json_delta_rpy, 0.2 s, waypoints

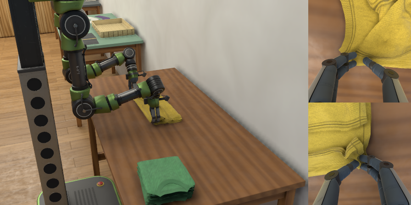R 429 -166 20, 5 0 -100, -4 -100 0, 0, tips 0 -9 145, 12 8 146, -12 7 147. L 417 188 20, 0 0 -100, -1 -100 0, 14, tips 0 16 145, 12 -15 147, -12 -14 147. Base. Camera -49 -1675 876, 27 86 -43, 95 -31 -3

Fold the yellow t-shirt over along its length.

{"right": {"position": {"x": 0.1, "y": -0.2, "z": -1.0}, "thumb": {"thumb_x": 0.0, "thumb_y": 15.4, "thumb_z": -6.9}, "index": {"index_x": 0.0, "index_y": -10.5, "index_z": -4.4}, "middle": {"middle_x": 0.0, "middle_y": -15.0, "middle_z": -6.4}}, "left": {"position": {"x": 0.4, "y": 0.9, "z": 11.4}, "rotation": {"roll": 0.0, "pitch": 0.0, "yaw": 0.1}, "grip": 0.17, "thumb": {"thumb_x": 0.0, "thumb_y": 5.0, "thumb_z": 0.0}, "index": {"index_x": 0.0, "index_y": -5.0, "index_z": 0.0}, "middle": {"middle_x": 0.0, "middle_y": -7.0, "middle_z": 0.0}}, "base": {"forward": 0.1, "left": 0.2, "turn_left": 0.0}}
